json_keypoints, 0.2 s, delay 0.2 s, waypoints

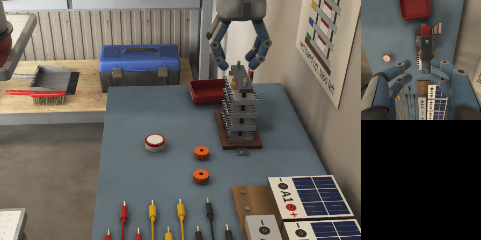R 812 -207 1033, 1 0 -100, 100 1 1, 40, tips 18 -28 147, 18 28 147, -18 28 146, -18 -28 147. Camera 630 -1082 1455, 7 84 -54, 100 -7 1
{"arm": {"points": [811.5, -206.9, 1152.9, 782.4, -207.5, 1032.7, 842.2, -207.2, 1033.1], "thumb": [17.9, -27.8, 146.9], "index": [18.4, 28.1, 146.8], "middle": [-18.4, 27.7, 146.4], "ring": [-18.4, -27.6, 146.6]}}

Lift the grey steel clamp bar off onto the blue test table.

{"arm": {"points": [827.6, -188.6, 1117.9, 798.6, -189.0, 997.7, 858.4, -188.1, 998.1], "thumb": [17.9, -27.6, 146.9], "index": [18.4, 28.6, 146.5], "middle": [-18.4, 26.5, 145.9], "ring": [-18.4, -27.5, 146.8]}}
